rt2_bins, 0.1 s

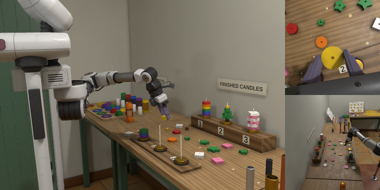R 694 58 158, 38 1 -93, 1 -100 0, 47. Base. Camera 161 -1128 483, 32 93 -17, 94 -33 -3

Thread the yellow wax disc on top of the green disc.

0 117 142 129 128 128 128 160 128 128 128
